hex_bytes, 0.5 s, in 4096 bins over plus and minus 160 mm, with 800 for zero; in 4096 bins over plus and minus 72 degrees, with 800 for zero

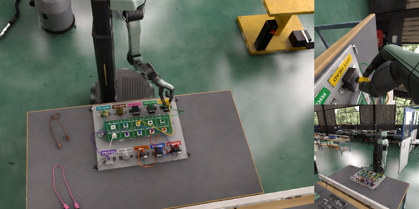R 217 1887 1062, 10 69 -71, 99 1 15, 5, tips 20 39 149, 21 71 150, 8 54 76, -14 51 68. Base. Camera 2754, 7 87 48, 100 -8 0

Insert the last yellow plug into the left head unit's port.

8277E682C800800800FFF80C8387EC80C7D97F0800800800800800800800800800
